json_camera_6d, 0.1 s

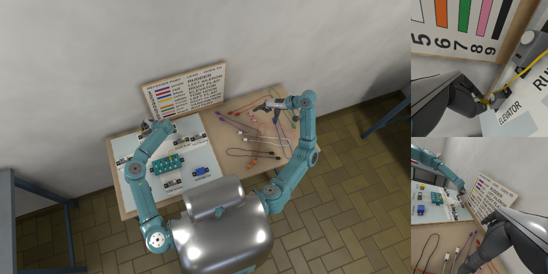R 290 -103 1269, -26 53 81, -85 -52 7, 72, tips 15 -12 123, 16 105 124, 6 44 74. L -344 -31 1453, -55 55 63, 48 82 -31, 1, tips 12 -37 124, 15 -62 126, 7 -45 63. Base. Camera 1356, -2 -43 -90
{"right": {"position": [0.290, -0.103, 1.269], "rotation": [-0.461, 0.665, -0.588, -0.848, -0.524, 0.074], "gripper": 0.072, "thumb": [0.015, -0.012, 0.123], "index": [0.016, 0.105, 0.124], "middle": [0.006, 0.044, 0.074]}, "left": {"position": [-0.344, -0.031, 1.453], "rotation": [0.686, -0.130, 0.716, 0.476, 0.824, -0.307], "gripper": 0.001, "thumb": [0.012, -0.037, 0.124], "index": [0.015, -0.062, 0.126], "middle": [0.007, -0.045, 0.063]}, "base": [0.000, 0.000, 0.000]}

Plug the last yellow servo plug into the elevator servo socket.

{"right": {"position": [0.289, -0.103, 1.268], "rotation": [-0.462, 0.665, -0.587, -0.849, -0.524, 0.074], "gripper": 0.072, "thumb": [0.015, -0.012, 0.123], "index": [0.016, 0.106, 0.124], "middle": [0.006, 0.044, 0.074]}, "left": {"position": [-0.345, -0.027, 1.455], "rotation": [0.716, -0.083, 0.694, 0.412, 0.852, -0.324], "gripper": 0.000, "thumb": [0.017, -0.055, 0.117], "index": [0.018, -0.042, 0.118], "middle": [0.007, -0.045, 0.063]}, "base": [0.000, 0.000, 0.000]}
